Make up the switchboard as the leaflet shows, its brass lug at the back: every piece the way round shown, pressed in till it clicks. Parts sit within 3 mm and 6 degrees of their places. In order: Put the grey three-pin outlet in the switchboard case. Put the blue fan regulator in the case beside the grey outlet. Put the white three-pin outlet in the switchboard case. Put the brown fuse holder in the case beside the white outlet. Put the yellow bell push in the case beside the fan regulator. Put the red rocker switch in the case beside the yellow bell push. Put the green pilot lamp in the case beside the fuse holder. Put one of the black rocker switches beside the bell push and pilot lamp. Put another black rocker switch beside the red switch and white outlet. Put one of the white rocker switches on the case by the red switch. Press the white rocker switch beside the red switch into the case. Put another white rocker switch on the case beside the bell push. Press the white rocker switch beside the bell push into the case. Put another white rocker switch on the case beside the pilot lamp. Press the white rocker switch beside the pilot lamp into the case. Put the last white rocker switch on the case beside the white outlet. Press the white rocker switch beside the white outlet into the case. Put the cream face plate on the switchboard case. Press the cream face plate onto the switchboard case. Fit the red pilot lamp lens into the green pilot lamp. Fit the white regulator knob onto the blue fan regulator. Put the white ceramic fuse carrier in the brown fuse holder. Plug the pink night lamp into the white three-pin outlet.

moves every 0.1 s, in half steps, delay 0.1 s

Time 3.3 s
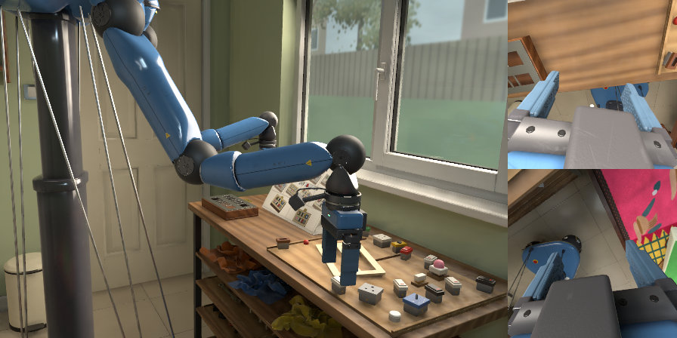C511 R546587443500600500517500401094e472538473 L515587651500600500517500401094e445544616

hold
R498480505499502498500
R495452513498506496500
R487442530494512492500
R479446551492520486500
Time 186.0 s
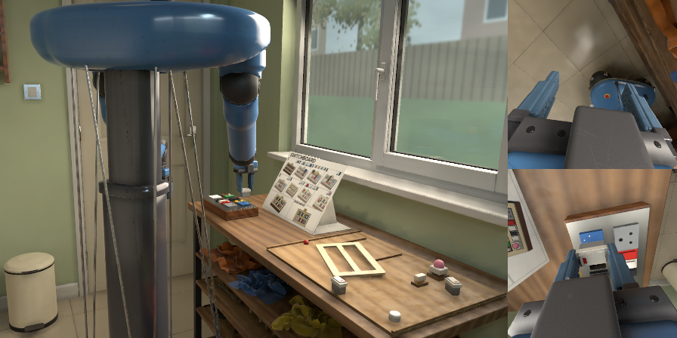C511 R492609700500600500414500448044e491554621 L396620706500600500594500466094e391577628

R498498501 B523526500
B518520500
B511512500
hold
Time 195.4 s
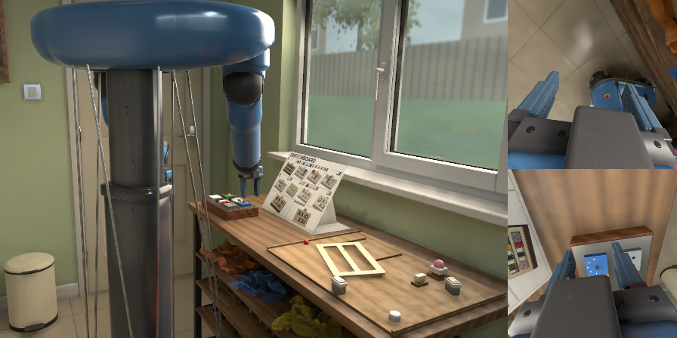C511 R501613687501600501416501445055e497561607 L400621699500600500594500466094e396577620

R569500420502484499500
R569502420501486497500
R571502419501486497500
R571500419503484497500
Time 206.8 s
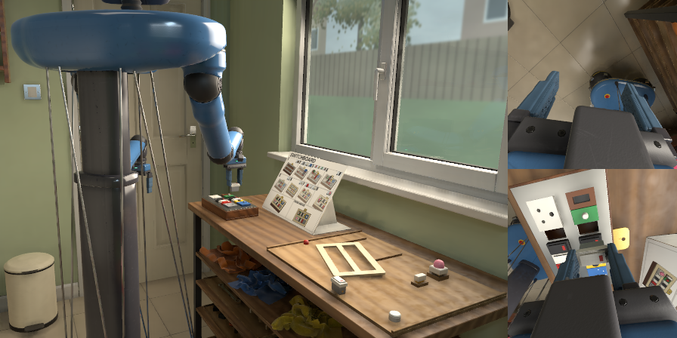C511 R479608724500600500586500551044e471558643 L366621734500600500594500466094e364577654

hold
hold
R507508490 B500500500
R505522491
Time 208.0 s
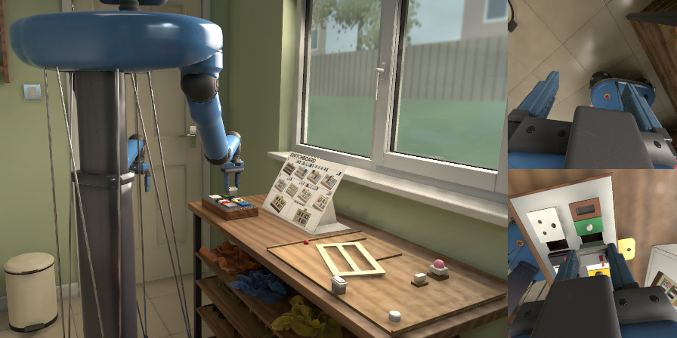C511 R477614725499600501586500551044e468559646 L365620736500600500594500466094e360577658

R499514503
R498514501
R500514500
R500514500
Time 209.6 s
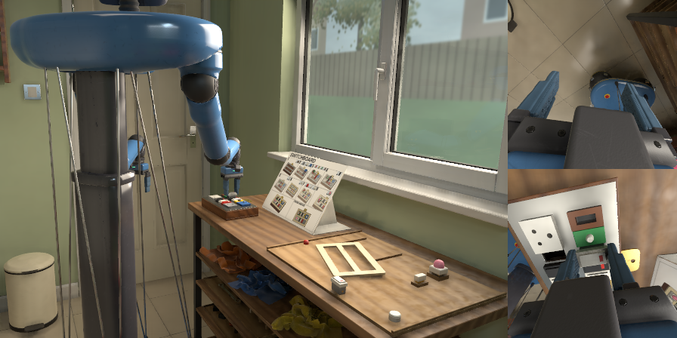C511 R477620727499600501585500552044e467559646 L364621737500600500594500466094e360577658

hold
R507498497
R504502500
R503502501
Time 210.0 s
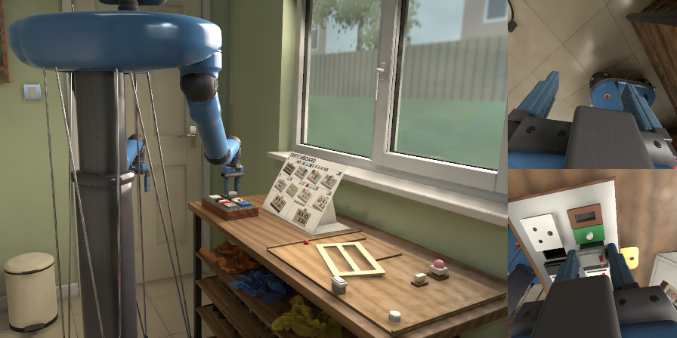C511 R477619727499600502585500552044e468559646 L364620736500600500594500466094e360577658

R500502500
R497502499
R497502497
R496500495
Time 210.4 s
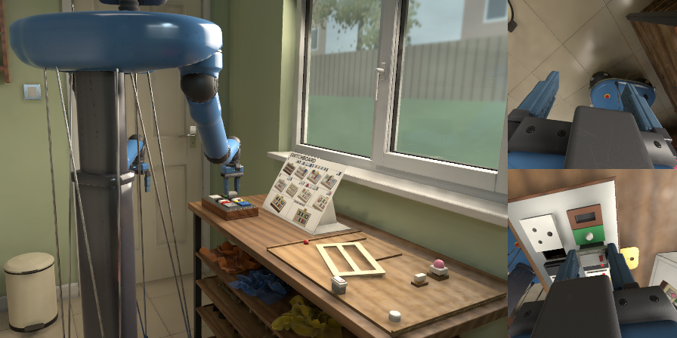C511 R477620727499600501585500552044e467558647 L365620736500600500594500466094e360577658

R498500492
R502500490
R505500491
R507500492
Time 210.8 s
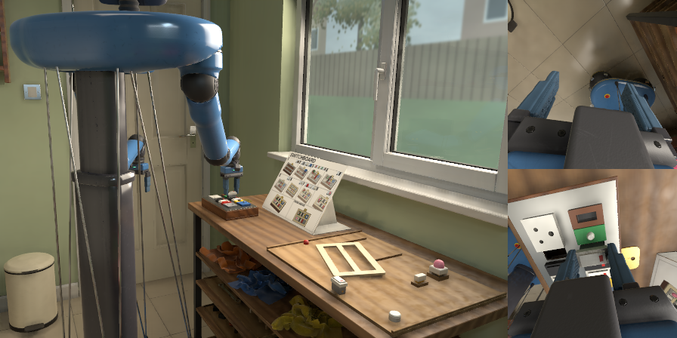C511 R476619726499600502586500552044e467559646 L364620736500600500594500466094e360577658

R506500495
R504500498
hold
hold
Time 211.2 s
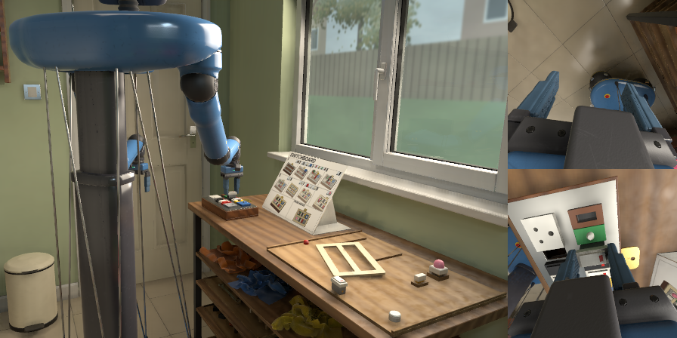C511 R477619726499600501585500552044e467559646 L364620736500600500594500466094e360577658

hold
R503502497
R503500497
R503490497
R503478497
R501472497
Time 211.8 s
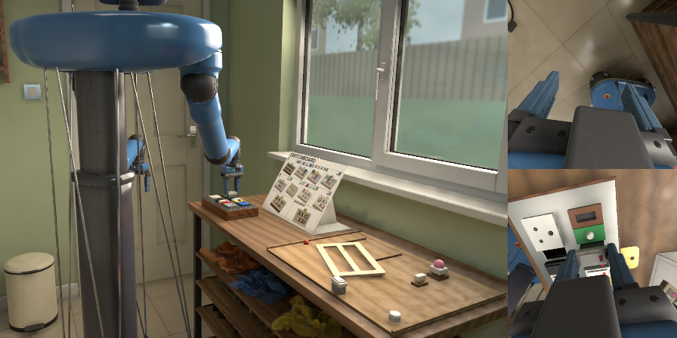C511 R477619726499600501586500552044e467559646 L364620736500600500594500466094e360577658

R499476498
R500486500
hold
hold
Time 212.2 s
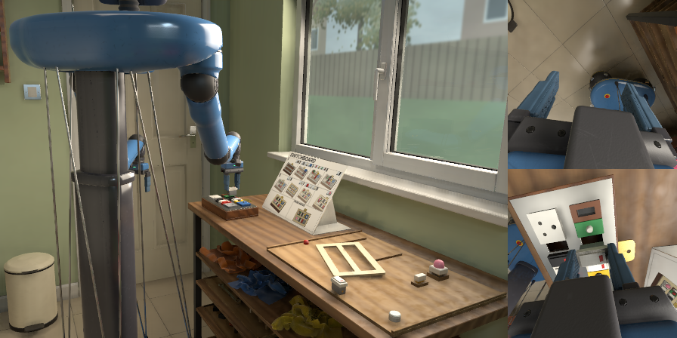C511 R477614726499600501585500552044e468559646 L364620736500600500594500466094e360577658

hold
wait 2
R498498501
hold
R498500501
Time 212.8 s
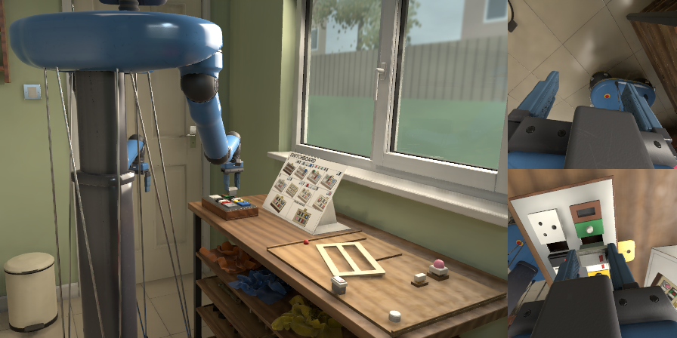C511 R477614726499600501585500552044e467559646 L364620736500600500594500466094e360577658

hold
hold
hold
R500508500
R500518500499500498500
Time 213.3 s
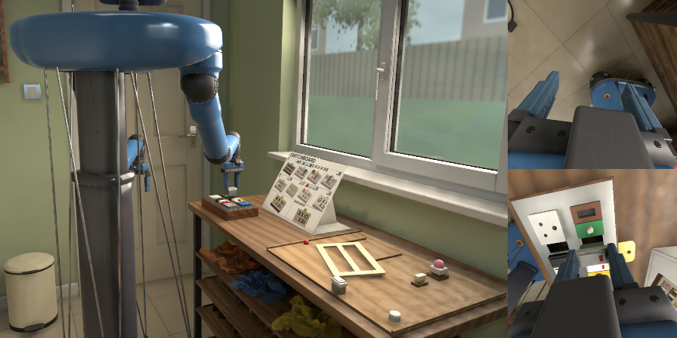C511 R477614726499600501585500552044e467558647 L364620736500600500594500466094e360577658

R500520500
R500518500
R500516500
R499518498
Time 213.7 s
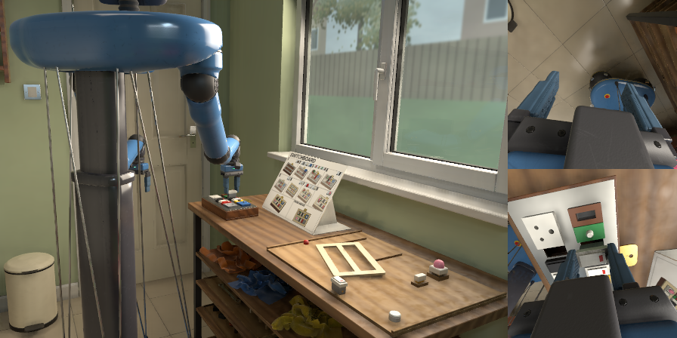C511 R477618726500600500585500552044e467558647 L364620736500600500594500466094e360577658

R499520498
R499526498
hold
R501528497
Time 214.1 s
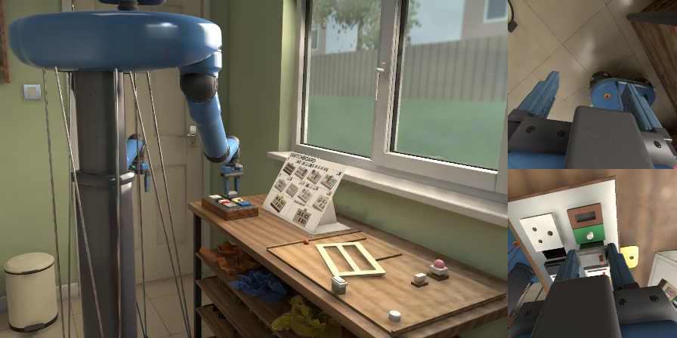C511 R477619726501600500585499552044e467557648 L364620736500600500594500466094e360577658

hold
hold
R501514497
R502504495
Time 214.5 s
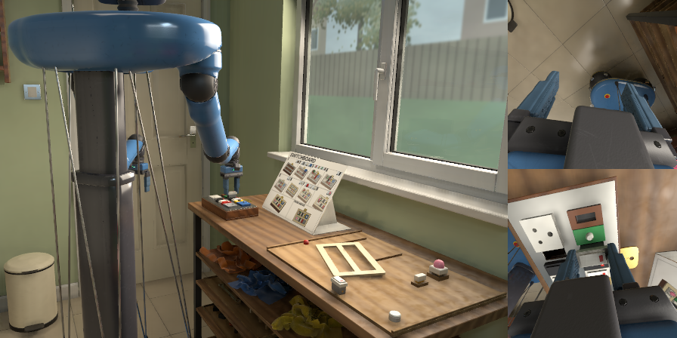C511 R477620727501600500585499552044e467557648 L364620736500600500594500466094e360577658

R505492491
R505494491
R506496493
R507496497
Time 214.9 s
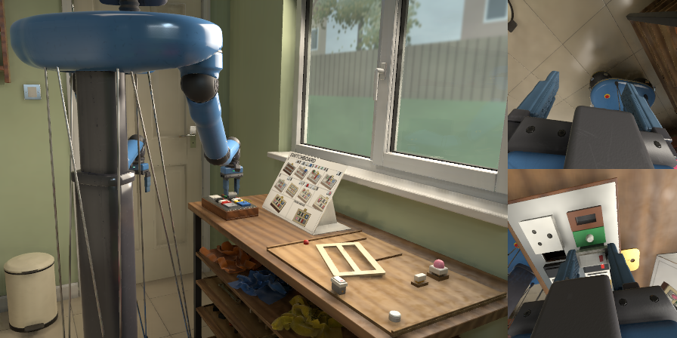C511 R477620727500600501586500552044e467559646 L364621736500600500594500466094e360577658

R504500500
R503500501
R498500501
R496500502
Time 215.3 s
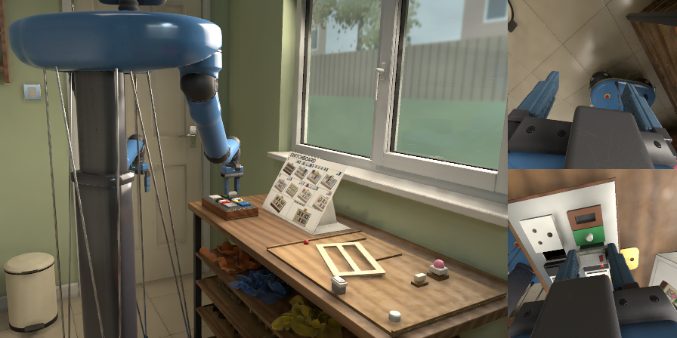C511 R477620727500600500585500552044e467558647 L364620736500600500594500466094e360577658

R497500497
R497500493
R498500492
R500500491
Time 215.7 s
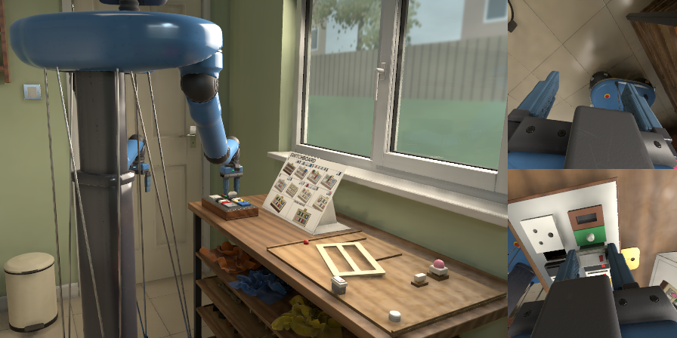C511 R476620727500600501586499552044e467558647 L365620736500600500594500466094e360577658

R505500491
R506502493
R505502496
R501500497
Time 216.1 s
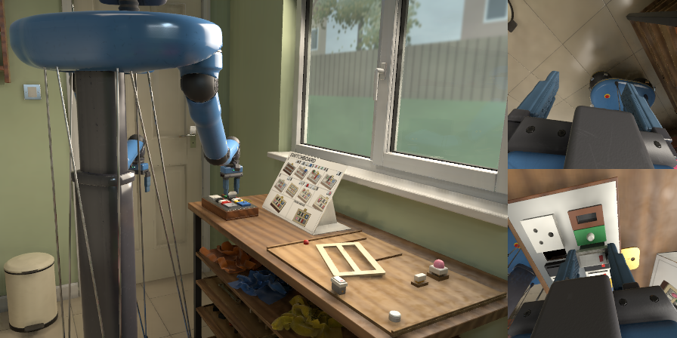C511 R476620727500600501586500552044e467559646 L364620736500600500594500466094e360577658

hold
hold
R503500497
hold
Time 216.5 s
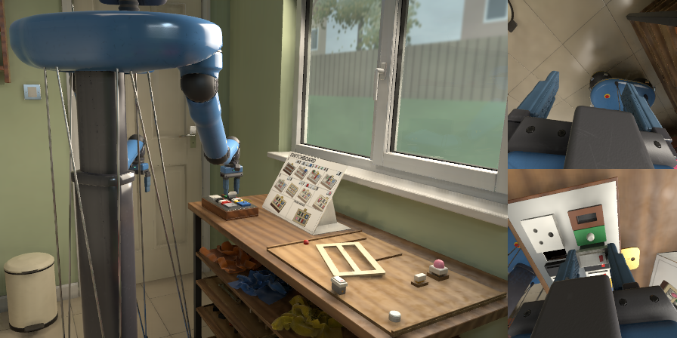C511 R476620727500600501586500552044e467558646 L364620736500600500594500466094e360577658

R503502497
R501506497
R501512497
R499514498
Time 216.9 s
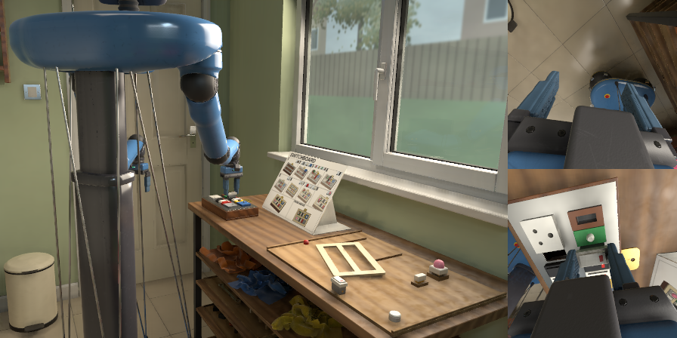C511 R476620727500600501586500552044e467558647 L364620736500600500594500466094e360577658

R499512498
R501510497
hold
hold
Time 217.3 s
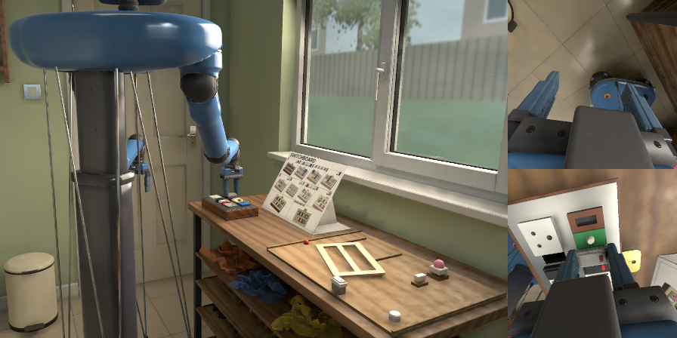C511 R476621727500600501586499552044e467558647 L364620736500600500594500466094e360577658

R501498497
R500486496
R499474498
R499468498
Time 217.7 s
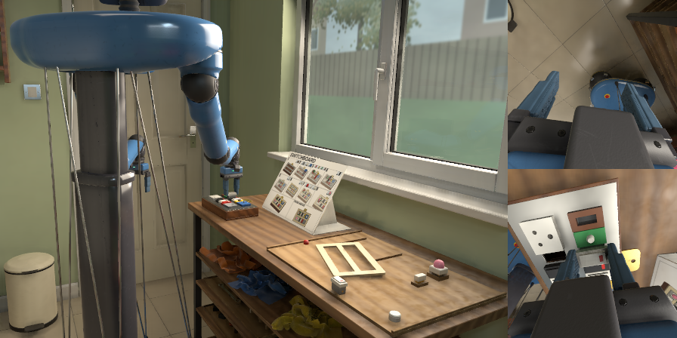C511 R476620727500600500586500552044e467558647 L365621736500600500594500466094e360577658

R499468498
R499476498
R500488500
hold
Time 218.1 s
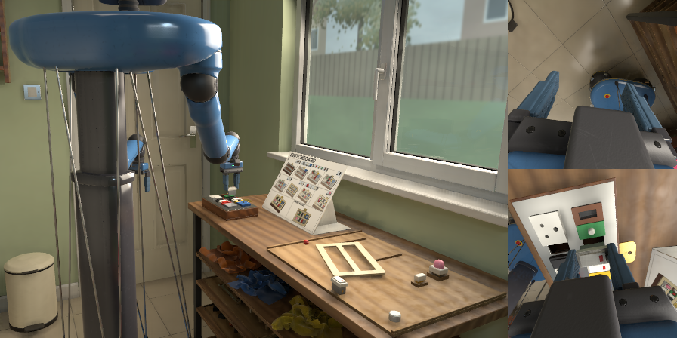C511 R476614726500600500585500552044e467558647 L364620736500600500594500466094e360577658

hold
hold
R502502499503500503500
R502506499507500506500
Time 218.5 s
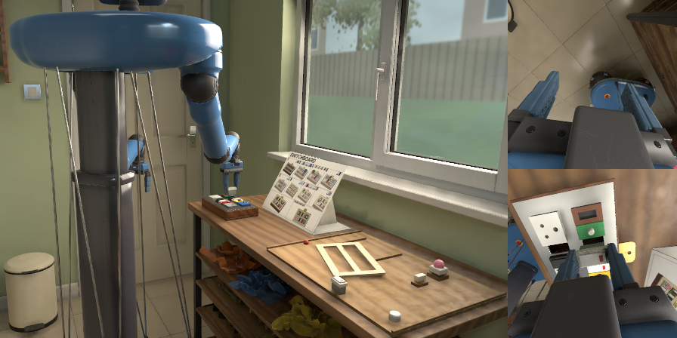C511 R476614727500600501585500552044e467558647 L364620736500600500594500466094e360577658

R503510497510500507500
R503514497509500505500
R502516499506500504500
R502516499
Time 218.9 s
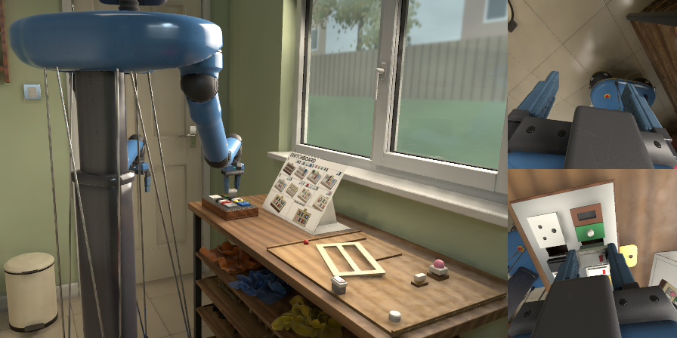C511 R477617726496600507585500552044e468561643 L364620736500600500594500466094e360577658

R500516500
R500516500
R500516500
R501516497
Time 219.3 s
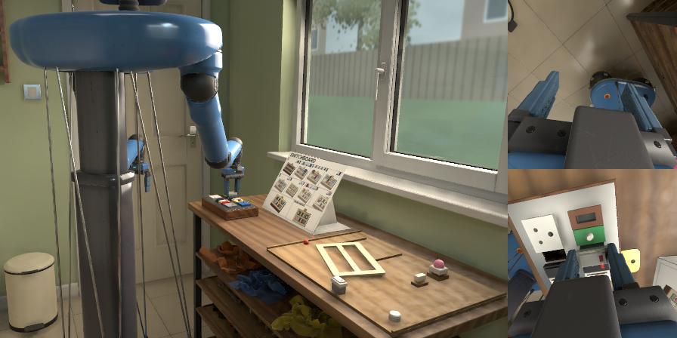C511 R477620726495600508585500552044e468562643 L364620736500600500594500466094e360577658

R501510497500500500500
hold
hold
hold
R501504497500500500514
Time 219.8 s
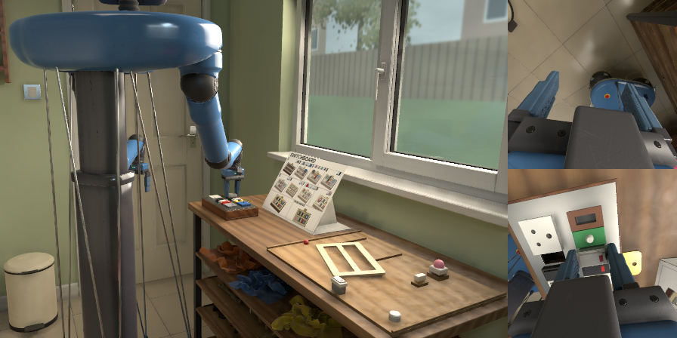C511 R477622727495600508585500552044e468562643 L364620736500600500594500466094e360577658

R501502497500500500507
R501502497
hold
hold
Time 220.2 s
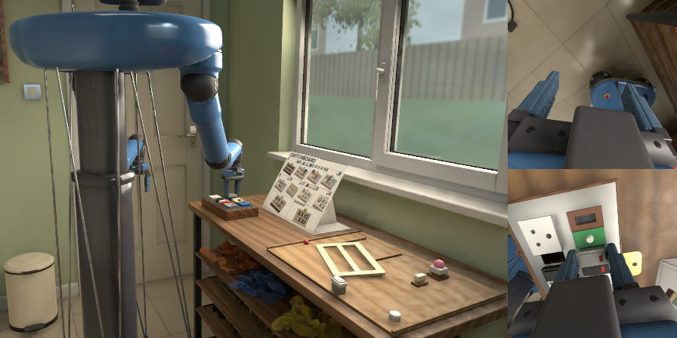C511 R477622726495600508585500552049e468562642 L364620736500600500594500466094e360577658

hold
R500490500499500498500
R500478500497500499500
R498476501495500498500
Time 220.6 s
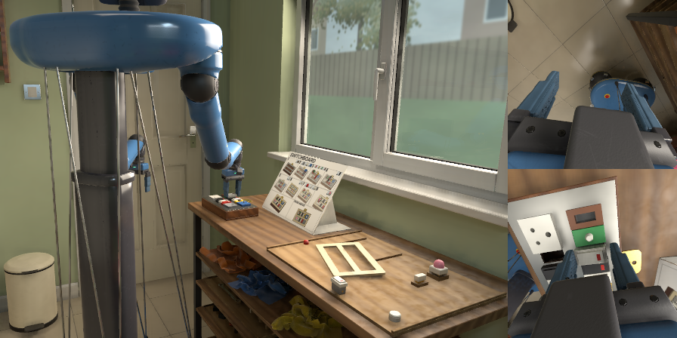C511 R477621726495600508585500552051e468562642 L364620736500600500594500466094e360577658

R500486500491500495500
R499496498490500493500
R499500498493500494500
R500500500496500495500
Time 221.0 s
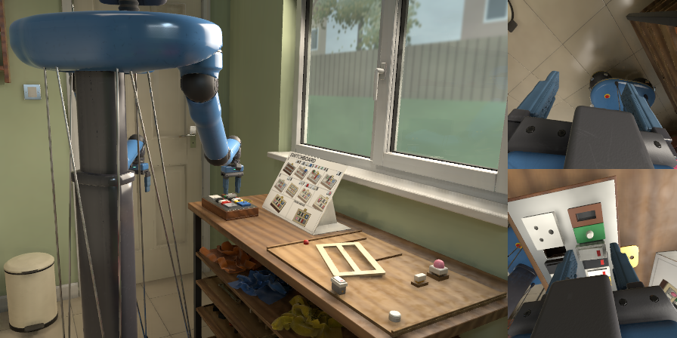C511 R477618726499600502585500552051e468559645 L364620736500600500594500466094e360577658

R501498497497500499500
R499498498
R500500500
hold
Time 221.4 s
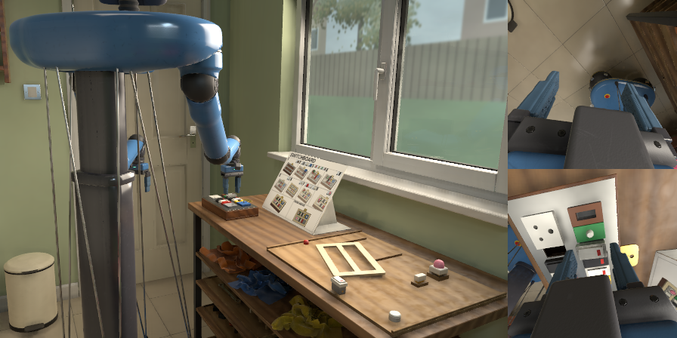C511 R477619726500600500585500552051e467558646 L364620736500600500594500466094e360577658

R500498500500500500467
hold
hold
R500500500
hold
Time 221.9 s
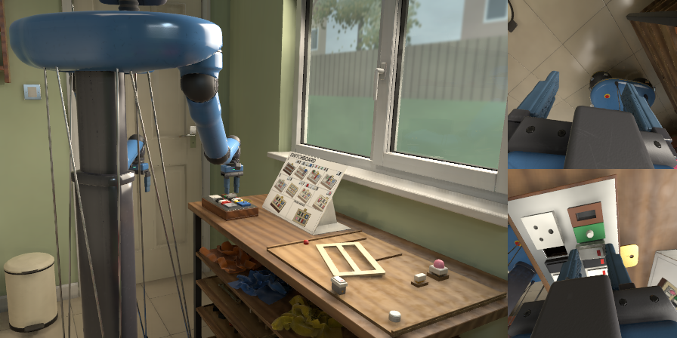C511 R477618726500600500585500552031e467558647 L364620736500600500594500466094e360577658

hold
hold
hold
R500506500
R500516500
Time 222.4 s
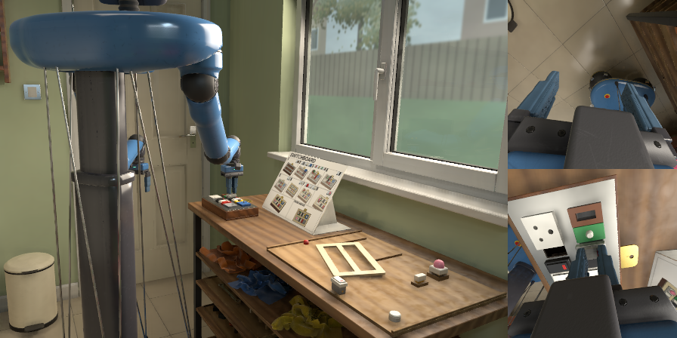C511 R477619726500600500585500552018e467558647 L364620736500600500594500466094e360577658

R499524498
R498526496
R498524496
hold
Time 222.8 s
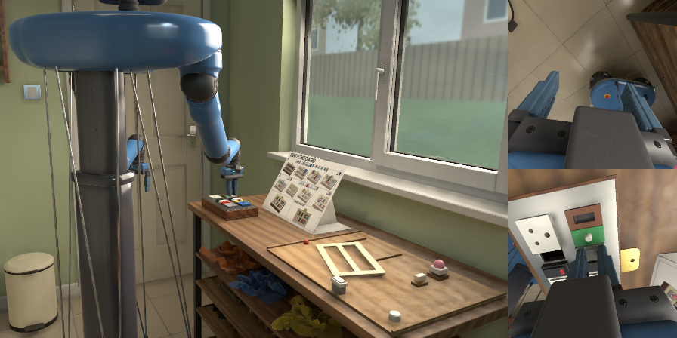C511 R477622726500600501585499552018e467558647 L364620736500600500594500466094e360577658

hold
R498512496
hold
R498500496500500500537
R497476495
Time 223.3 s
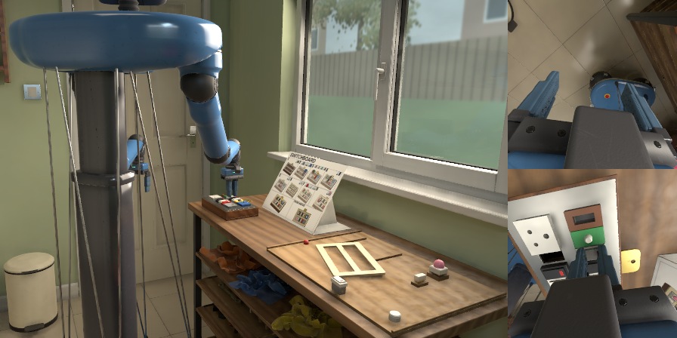C511 R477622726500600501585500552018e468558647 L364620736500600500594500466094e360577658

R509456481503506501500
R525456453503512501500
R537470428502516499500
R545482416502520499500
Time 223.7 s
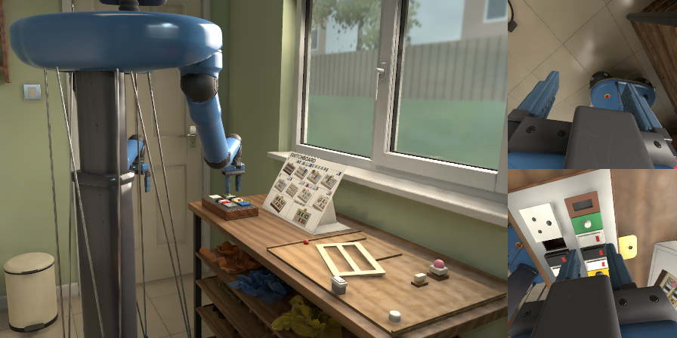C511 R479615722500600502588499548048e468563641 L364621736500600500594500466094e360577658

R549492409503522501500
R550498407504524500500
R549502405504524498500
R549502405504524498500
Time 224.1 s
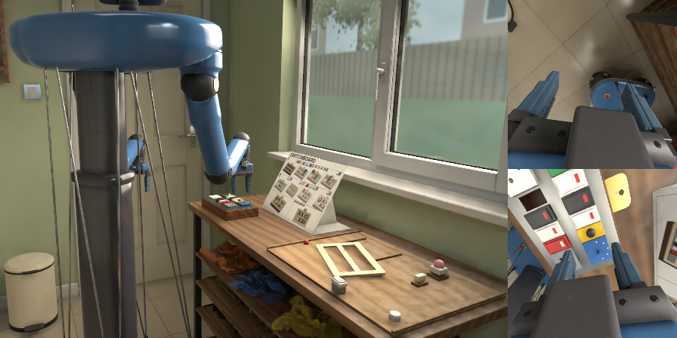C511 R490612702501600505594498533055e470575624 L364620736500600500594500466094e360577658

R551500404504524498500
R551502404504524498500
R551502404504524498500
R549500405503522497500
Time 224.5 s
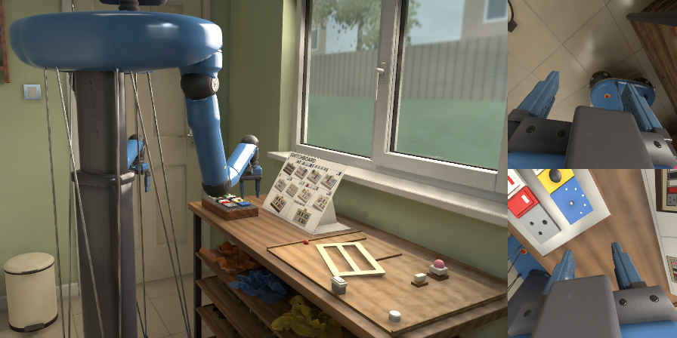C511 R501613682503600509599496515055e470582607 L364620736500600500594500466094e360577658

R548500403503522497500
R548502403501524497500
R548502403499524498500
R548500403499524498500
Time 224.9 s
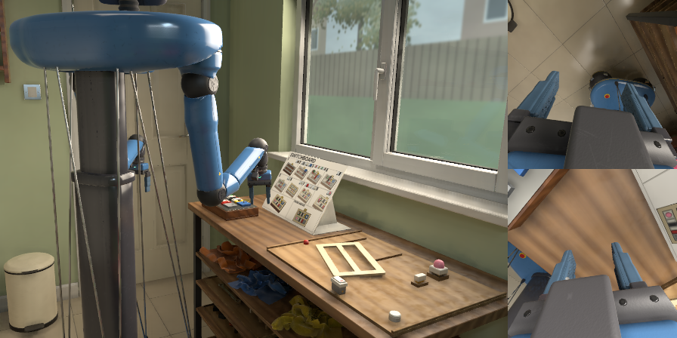C511 R511613661506599511600494498055e467585593 L364620736500600500594500466094e360577658

R547500401499524498500
R545502402499522498500
R544502400497524497500
R544500400497524497500
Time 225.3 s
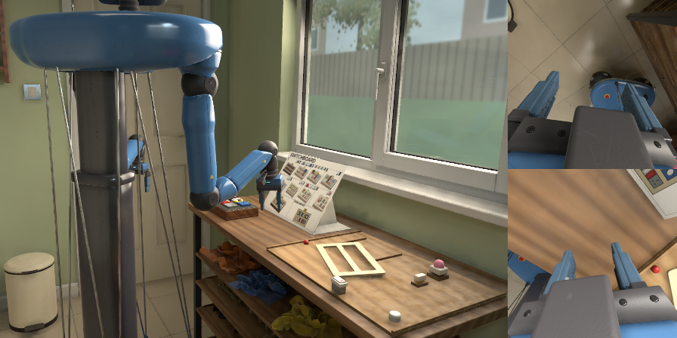C511 R521613639509599510598493480055e462586584 L364620736500600500594500466094e360577658

R544500400497524499500
R544500400497524499500
R544500400495524498500
R544500400495524498500
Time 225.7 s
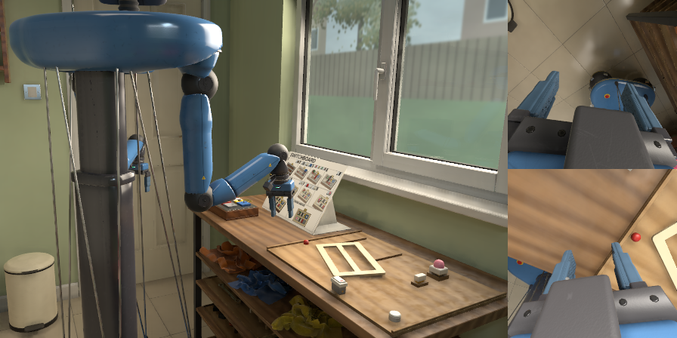C511 R531613617511599507593492463055e459586581 L364620736500600500594500466094e360577658

R542500399497522499500
R539500398497522499500
R539500398496524500500
R541500398496524500500
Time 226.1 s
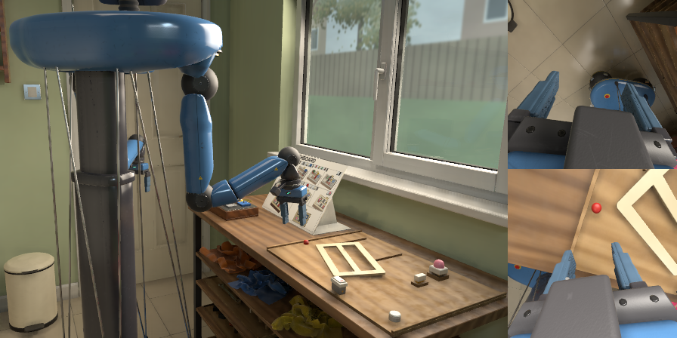C511 R540613596513599504585491448055e460586582 L364620736500600500594500466094e360577658

R538500397496524500500
R537502397496524500500
R537500397498524501500
R536498396498524501500
